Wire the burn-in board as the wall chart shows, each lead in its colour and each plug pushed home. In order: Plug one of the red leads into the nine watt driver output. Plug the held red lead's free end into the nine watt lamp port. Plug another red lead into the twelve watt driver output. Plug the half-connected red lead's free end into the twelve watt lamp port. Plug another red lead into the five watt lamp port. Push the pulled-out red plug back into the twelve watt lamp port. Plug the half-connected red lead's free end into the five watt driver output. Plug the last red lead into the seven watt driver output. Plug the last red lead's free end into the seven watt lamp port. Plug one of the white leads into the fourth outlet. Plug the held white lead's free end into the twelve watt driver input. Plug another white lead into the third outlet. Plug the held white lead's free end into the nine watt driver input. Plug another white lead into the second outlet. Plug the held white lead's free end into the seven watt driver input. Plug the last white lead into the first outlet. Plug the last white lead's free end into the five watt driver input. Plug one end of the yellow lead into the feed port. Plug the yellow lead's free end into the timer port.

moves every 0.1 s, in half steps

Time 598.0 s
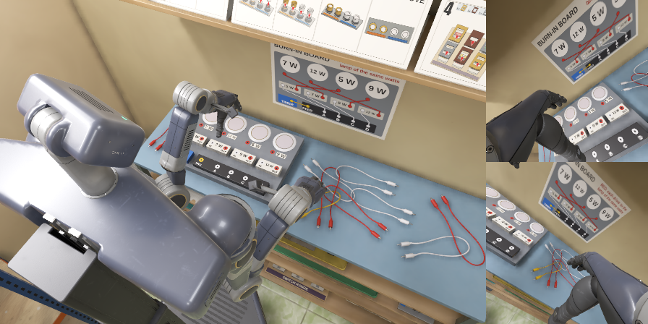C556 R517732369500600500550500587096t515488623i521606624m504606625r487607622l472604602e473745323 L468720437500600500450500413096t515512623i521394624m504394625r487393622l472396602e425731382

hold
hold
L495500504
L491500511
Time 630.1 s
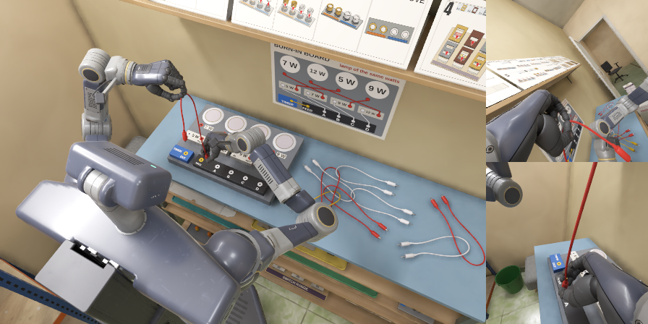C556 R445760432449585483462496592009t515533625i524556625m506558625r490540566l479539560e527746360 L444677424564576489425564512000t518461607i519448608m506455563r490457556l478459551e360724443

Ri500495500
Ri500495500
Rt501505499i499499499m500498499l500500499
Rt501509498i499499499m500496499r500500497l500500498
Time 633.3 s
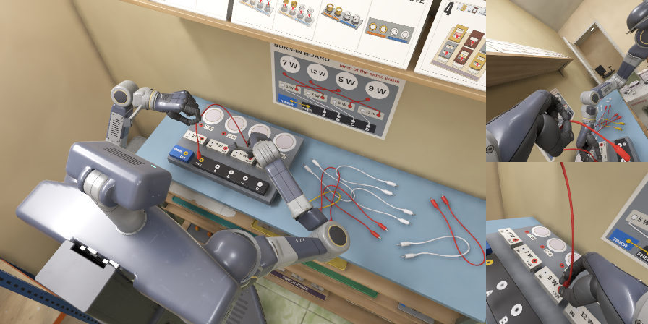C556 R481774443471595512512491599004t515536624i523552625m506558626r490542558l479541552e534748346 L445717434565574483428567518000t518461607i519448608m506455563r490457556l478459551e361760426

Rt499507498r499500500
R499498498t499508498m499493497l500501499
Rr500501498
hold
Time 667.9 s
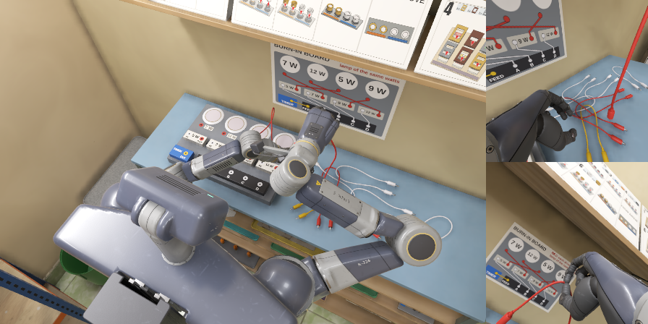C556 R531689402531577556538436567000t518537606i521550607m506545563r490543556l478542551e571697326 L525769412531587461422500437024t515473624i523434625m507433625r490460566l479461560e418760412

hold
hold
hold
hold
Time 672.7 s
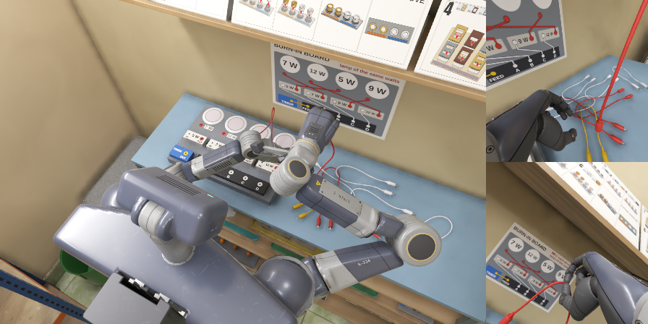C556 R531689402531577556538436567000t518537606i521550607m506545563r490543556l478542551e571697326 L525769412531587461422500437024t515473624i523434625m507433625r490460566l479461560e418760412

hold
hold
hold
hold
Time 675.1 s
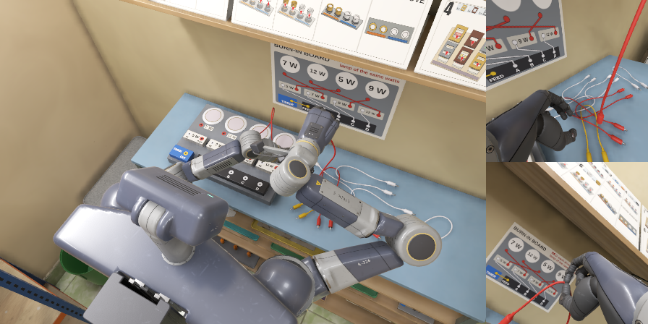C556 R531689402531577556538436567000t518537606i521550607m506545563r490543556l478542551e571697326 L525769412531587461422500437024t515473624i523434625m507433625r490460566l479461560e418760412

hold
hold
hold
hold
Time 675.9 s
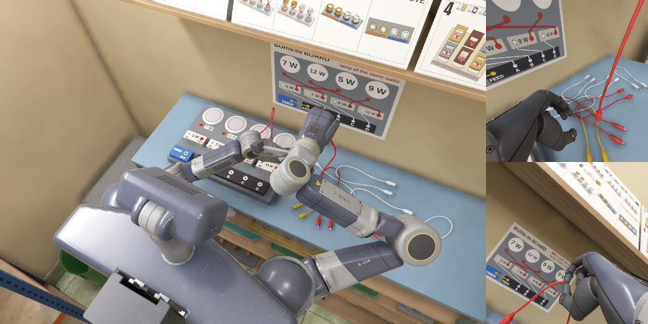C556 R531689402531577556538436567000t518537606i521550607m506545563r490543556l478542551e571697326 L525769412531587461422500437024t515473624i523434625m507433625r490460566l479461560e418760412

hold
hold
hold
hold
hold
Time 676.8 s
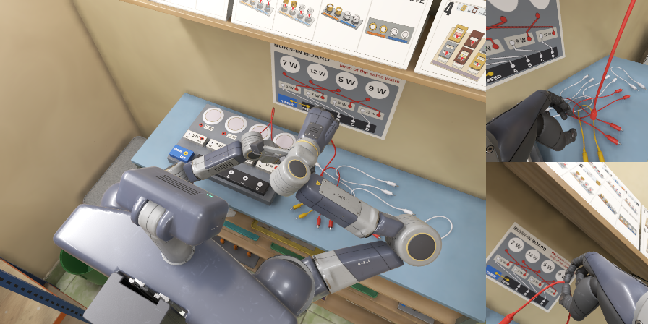C556 R531689402531577556538436567000t518537606i521550607m506545563r490543556l478542551e571697326 L526769410531587460422499437024t515473624i523434625m507433625r490460566l479461560e419760412

R498498497 L520492467
L518494472498500501500
L511498479
L504500488
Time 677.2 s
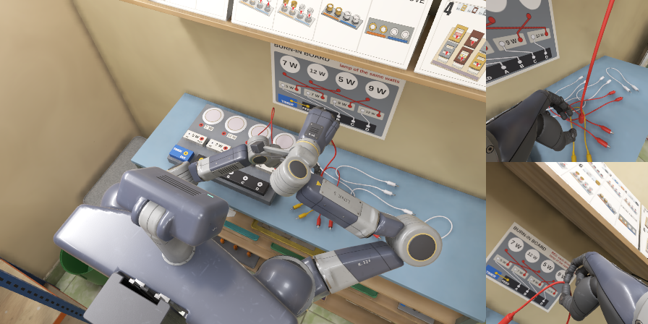C556 R531689402531577556538436567000t518537606i521550607m506545563r490543556l478542551e571697326 L530768404530586459422497437024t515473624i523434625m507433625r490460566l479461560e423759412

hold
hold
hold
L502496499505500497500t500499500
L510494496510500494500t500495499i500503499m500502499r500500499l500500499
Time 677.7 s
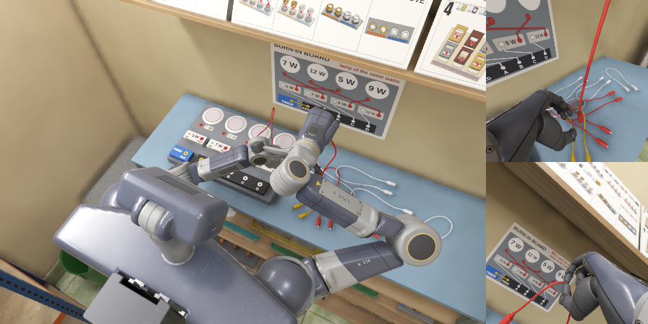C556 R531689402531577556538436567000t518537606i521550607m506545563r490543556l478542551e571697326 L530767404531586460422499437024t515473624i523434625m507433625r490460566l479461560e423759411

L514496484t500499500i500501500m499500500r499500500l500501500
L515498479t500496500i500502500m500502500r500500499l500500499e512494500
L514500480502500499500t501492498i500504499m500504499r500500497l500500497e512494500
L509500485t500501501i500500501m500502501r500500501l500500501e509498499
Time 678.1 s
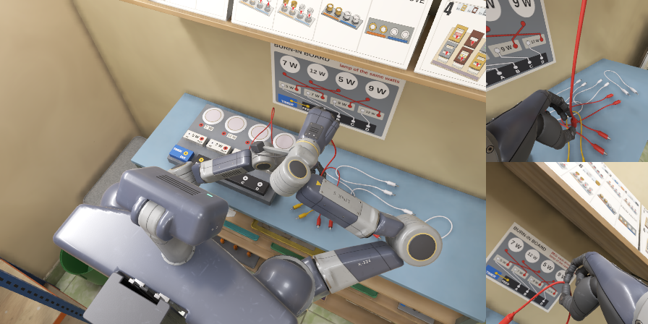C556 R531689402531577556538436567000t518537606i521550607m506545563r490543556l478542551e571697326 L534767401533587463422503437016t516467623i524437625m506436624r490460565l479461558e426759411

L504500491t499500500i500501500m500500501r500500501l500500501
Lt499505502i500498501r500500502
hold
Lt500498500i500504500m500504500
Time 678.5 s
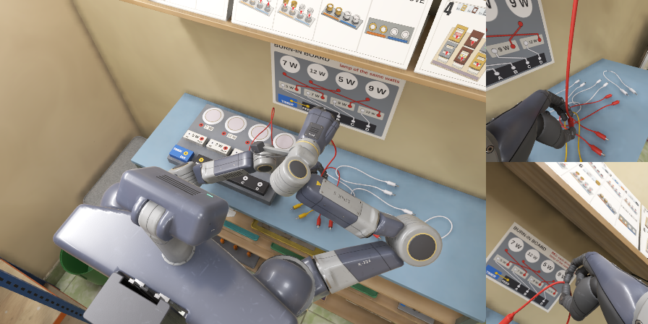C556 R531689402531577556538436567000t518537606i521550607m506545563r490543556l478542551e571697326 L535767400533587463422503437019t515470625i524436626m506436625r490460566l478461559e427759411

Lt500494500i500505500m500505500
Lt500494500i500506500m500505500
Lt500495500i500505500m500505500
Lt500500499i500501500m500505500
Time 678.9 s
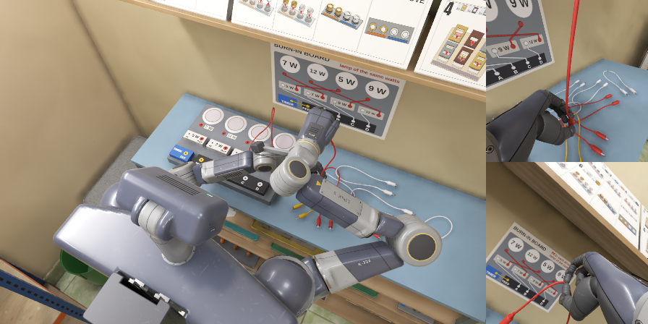C556 R531689402531577556538436567000t518537606i521550607m506545563r490543556l478542551e571697326 L535767400533587463422503437009t515465625i524441626m506442625r490460566l478461559e427759411

Lm500505500
Lm500506500
Lt501497499i500503499m500501499
Lt501491498i499506498m500501498r500500498l501500499
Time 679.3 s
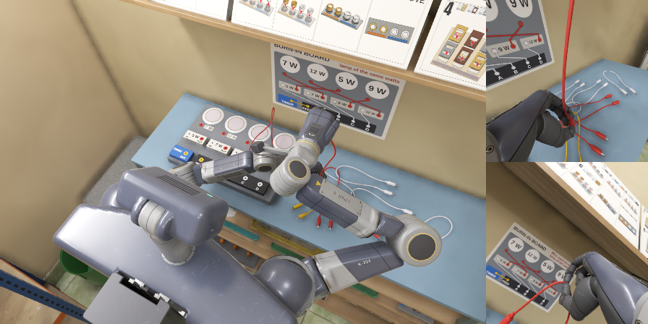C556 R531689402531577556538436567000t518537606i521550607m506545563r490543556l478542551e571697326 L535767400533587463422503437007t515466624i524442626m506447626r490460566l478461559e427759411

Lr500500497l501500497
Lt500493499i499504499
Lt501493498i499505498m500502499r500500497l501500497
Lt501492498i499506498r500500497
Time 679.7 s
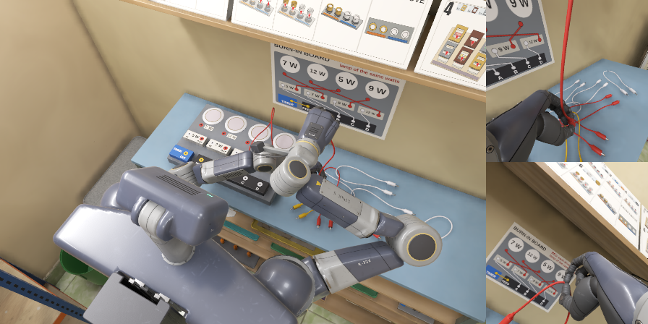C556 R531689402531577556538436567000t518537606i521550607m506545563r490543556l478542551e571697326 L535767400533587463422503437005t514464624i524442626m506446625r490460563l479461556e427759411

Ll500500498
Lm499503499r500500497l500500498
R496500498 L496498498l500500498
R492508495501498497500 L487498501
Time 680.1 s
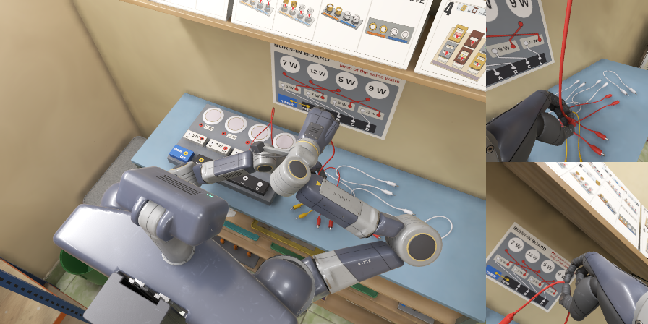C556 R531689402531577556538436567000t518537606i521550607m506545563r490543556l478542551e571697326 L535767400533587463422503437004t514464624i524442626m506447624r490460559l479461554e427759411

R488522491501496497500 L473500505503500501500t502492498i498507498m500501500r500499498l500499498
R479542485500488500500 L449500512507500503500
R470560478500478500500e516562472 L426500522509500504500
R463576474500464500500 L412500537512500504500t502491497i499508497r500499499l500499499
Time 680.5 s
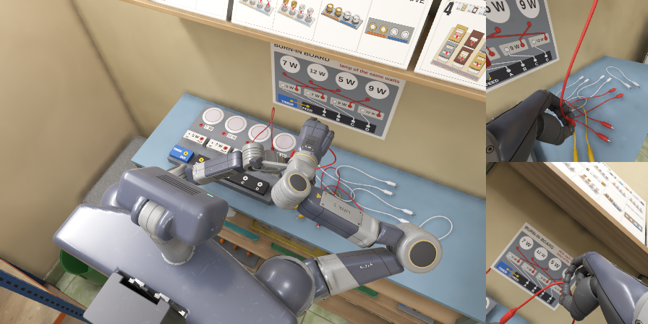C556 R527698399526576559531435570000t518537606i521550607m506545563r490543556l478542551e573705323 L524768403532589467422504437003t514463624i524442626m506448624r490459557l479460552e418762410

R457586472500452500500e511628414 L409500554515500505500t502490497i499509497m500501499e426508498
R459576478501440502500e494642387 L417500574514500508500t503489496i498509497m500502499r499499499l500499499e432498504
R461556486501432502500e475630379 L430500589514500508500t503488496r499499499e445492506
R472532496503432501500e470586401 L452506583510500505500t503491497m501500500e461490505
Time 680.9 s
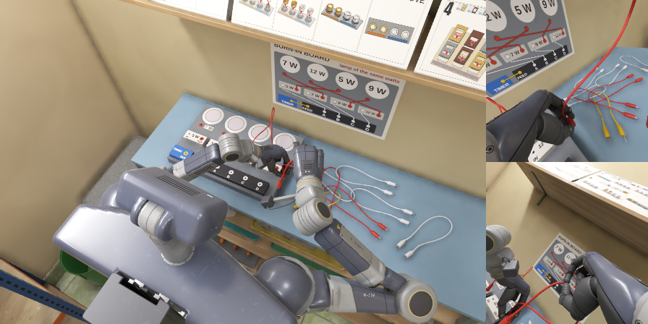C556 R518714395503577564503436577000t518537606i521550607m506545563r490543556l478542551e572733301 L508768417528593476422507437002t514463624i524442626m506449624r490458556l478459551e404763410

R482512504504436502500 L470512570507500503500t503493498m500499501r500498499e477492505
R491502508504438502500 L483518548505500501500e486500499
R498498508504440502500 L493524527t502492498
R500496507504446502500 L497522511t502492498m500498501
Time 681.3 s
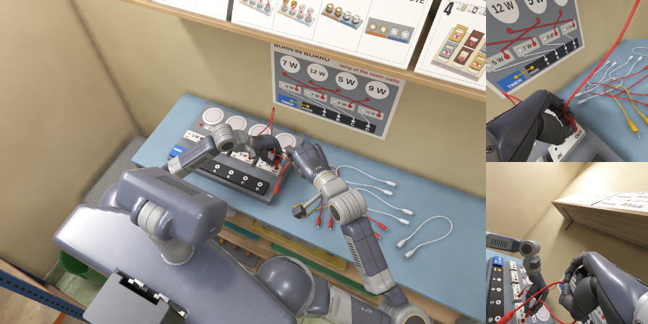C556 R513717396469575558464434566000t518537606i521550607m506545563r490543556l478542551e568741294 L502772431526595481422509438003t514463624i524442626m506449624r490457556l478458551e399763410

R499496503501452502500 L499512503i498508497
R498496501501464502500 L499504498
R498496501501476502500 Lt503492497
R499498498500488500500
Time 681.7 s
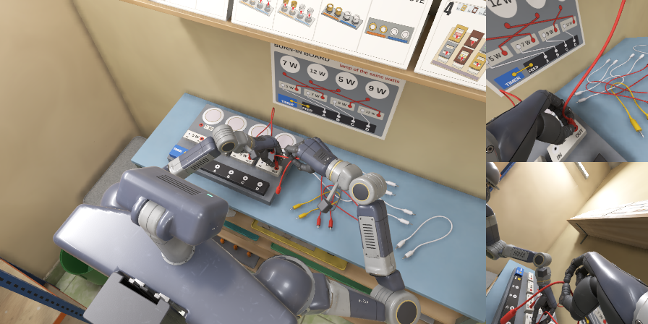C556 R513716397453574549449433554000t518537606i521550607m506545563r490543556l478542551e567745303 L502774432526595481422509438003t514463624i524442626m506448625r490457556l478458551e399763409

hold
hold
hold
hold
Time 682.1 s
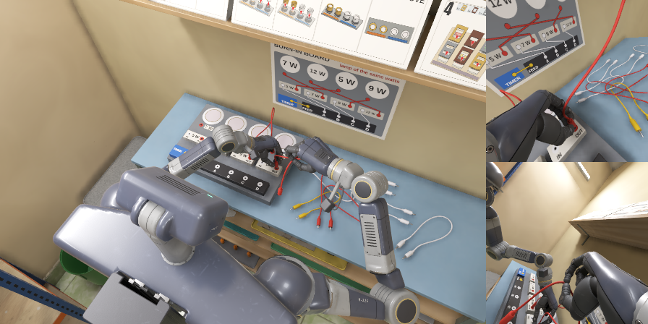C556 R513716397452574547447433552000t518537606i521550607m506545563r490543556l478542551e567745303 L502774431526595481422509438004t514463624i523442626m506447625r490457556l478458551e399763409

hold
R497500499
hold
R497500499
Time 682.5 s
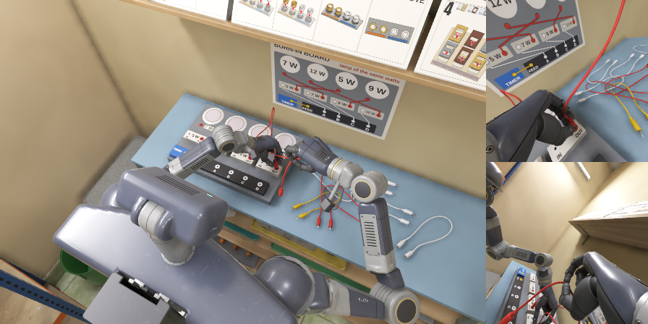C556 R513717397452574547447433552000t518537606i521550607m506545563r490543556l478542551e567745303 L502774431526595481422509438004t514463624i523442626m506447625r490457556l478458551e399763409

hold
hold
L499504498
L498508501498500501500
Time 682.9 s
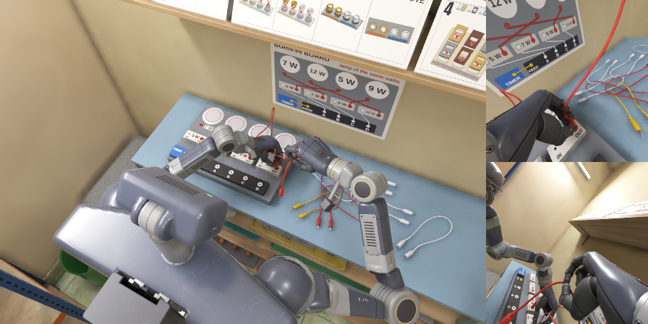C556 R513717397452574547447433552000t518537606i521550607m506545563r490543556l478542551e567745304 L502774431526595481422509438004t514463624i523442626m506447625r490457556l478458551e399764409

L498508501
L499508498
L499510498
L499510498
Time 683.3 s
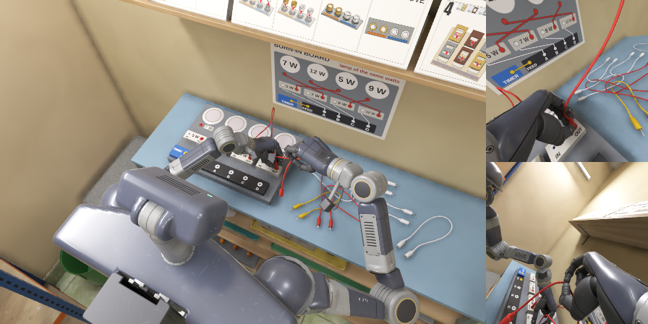C556 R513717397452574547447433552000t518537606i521550607m506545563r490543556l478542551e567745303 L502776432526595480422508438004t514463624i523442626m506447625r490457556l478458551e399764408

Lt503491497i499509497m500501499
Lt503490497i498510497m500502499
Lt503488497
Li498511496
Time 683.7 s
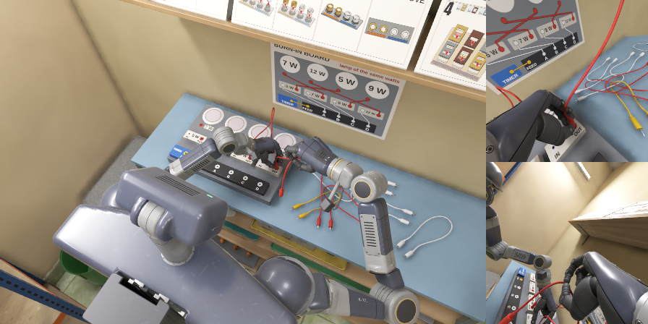C556 R513717397452574547447433552000t518537606i521550607m506545563r490543556l478542551e567745304 L502777432526595480422509438003t514463624i524442626m506447625r490457556l478458551e399764408

L497504499t503486496i498512496m500503499
L497506499t503482493i497515494m500505498
L499510498t504481493
L498512497t504480492i496517493m500506497
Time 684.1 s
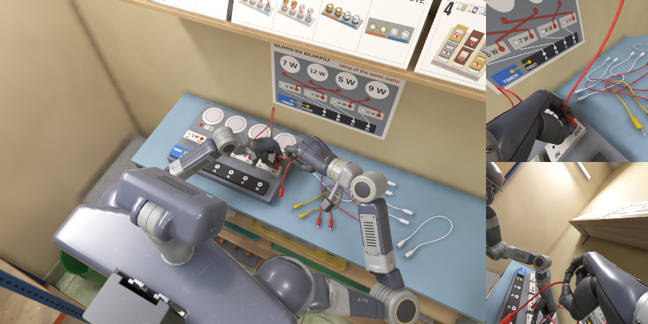C556 R513717397452574547447433552000t518537606i521550607m506545563r490543556l478542551e567745304 L502777432526594480422509438001t514461624i524442626m506450624r490457556l478458551e399765407

L498514497m500503499
L499516498i496518493m500501500
L499518498
L499516498
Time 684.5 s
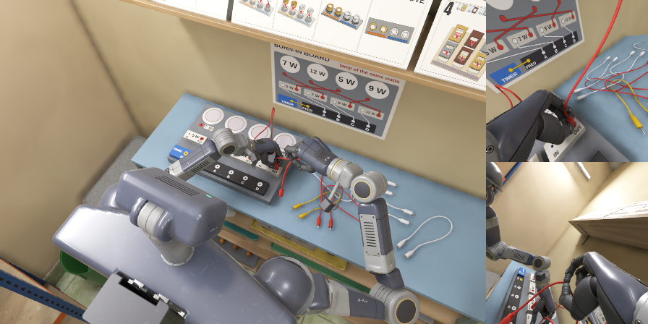C556 R513717397452574547447433552000t518537606i521550607m506545563r490543556l478542551e567745304 L502778431526594481422509438000t514461623i524441626m506451623r490457556l478458551e399766407

L499516498
hold
L499516498
L501514497t504482493i496520492m500500501
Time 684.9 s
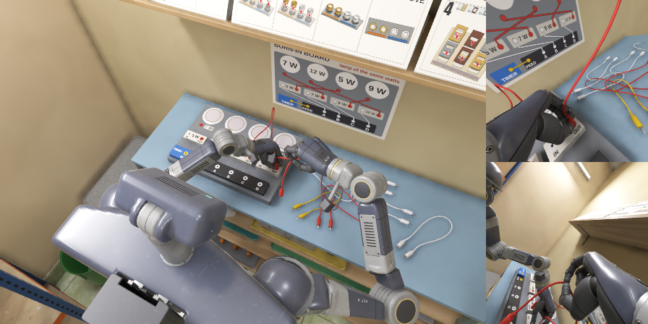C556 R513717397452574547447433552000t518537606i521550607m506545563r490543556l478542551e567745304 L502779431527594481422509438000t514461623i524441626m506451623r490457556l478458551e399766406

R500500500 L501510497
L501504497
L501498497
hold
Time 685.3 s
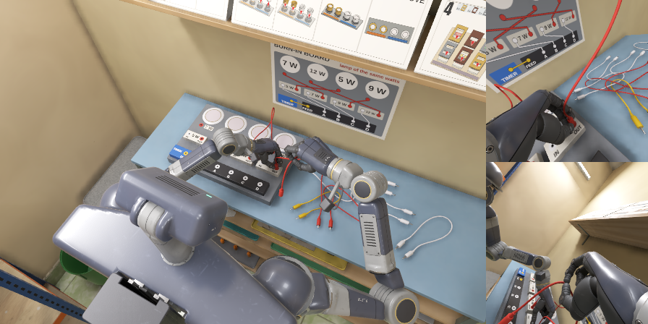C556 R513717397452574547447433552000t518537606i521550607m506545563r490543556l478542551e567746304 L502778432526595480422509438000t514461623i525442626m506451624r490457556l478458551e399765407

hold
hold
L497500499t502490497i497510497
L496500500t500501500i500501500
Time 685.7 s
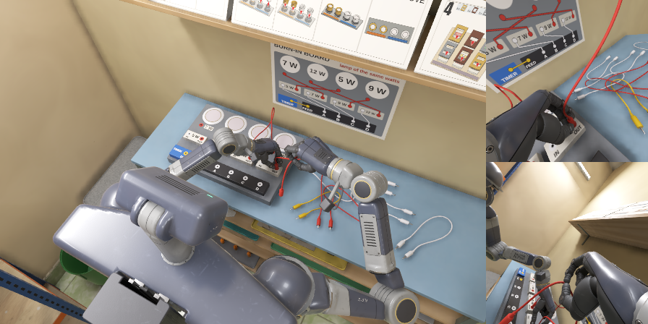C556 R513717397452574547447433552000t518537606i521550607m506545563r490543556l478542551e567745303 L502778432526595480422508438000t514461624i525442626m506451624r490457556l478458551e399765407

L495500503t500502500i500499500m500499500
L491498508t500503500i500498499m500497500
L480484521t500503500i499497499m500495500
L471468529t500508500i499495499m500488500r500501502l500501501e484478517
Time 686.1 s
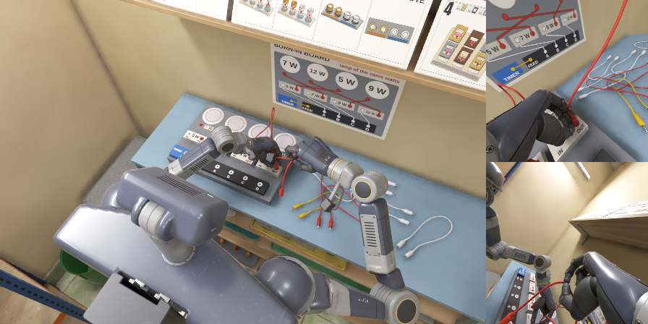C556 R513717397452574547447433552000t518537606i521550607m506545563r490543556l478542551e567745303 L501778433526595480422508438005t514464624i525438627m506449624r490457556l478458551e398765407

L470460516t500509500i499493499m500485500r500504504l501502505
R494500501 L471460494i499495500m500488501r500501505l500501504
R488502507 L460472468500498500500t501504501r500501503l501502504
R481504514 L442486456497496499500r500499504l501501504
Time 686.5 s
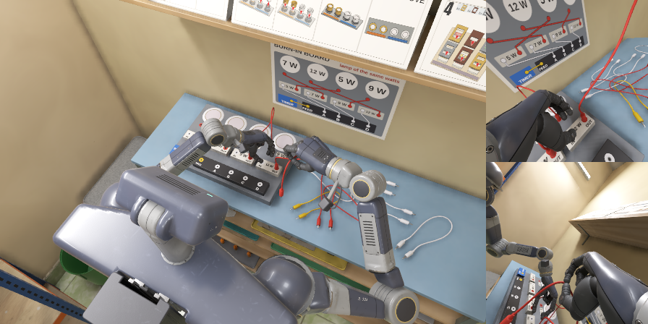C556 R512717398452574547447433552000t518537606i521550607m506545563r490543556l478542551e567745304 L494770435526595481422508438024t514472624i524432626m506434625r490459560l478460555e393763408

R468506524 L424490471495492499500i500501499l501501504
R456510536e503490536 L413488499493488497500r500499503e451518458
R447514547e503486547 L411488524491486496500r500500502e453510465
R437516555e500486558 L414488539490486495500e460504473
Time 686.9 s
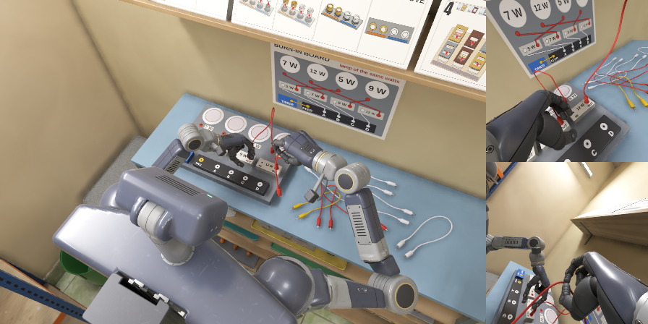C556 R505719404452574547447433552000t518537606i521550607m506545563r490543556l478542551e567743312 L477767431530593479428508431026t515474625i524433625m506433625r490458564l479461559e383768398

R428520563e495484569 L415486545490486495500r500501501e466498479
R424520568e487482578 L414486548491486496500r500501501
R422520569e480482582 L416484547491484496500
R420520568e474482584 L415484545491484496500
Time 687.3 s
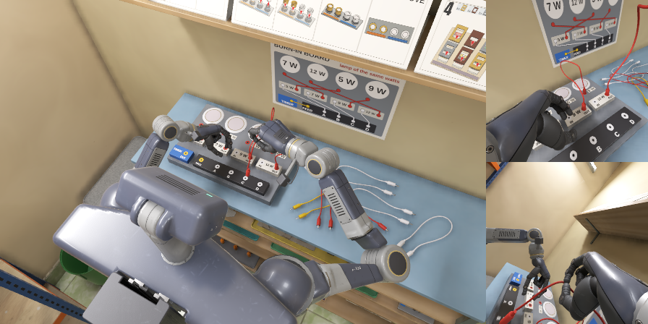C556 R487724421452574546447433552000t518537606i521550607m506545563r490543556l478542551e565739329 L456764443537590476438504422026t515474625i524433625m506433625r490460565l479461559e376767393

R420520568e468482583 L417486544491486496500r500500501
R421522570e460484581 L420486542492486498500
R424520568e454488578 L435488532493488497500
R427520565e449488573 L454490524496492498500
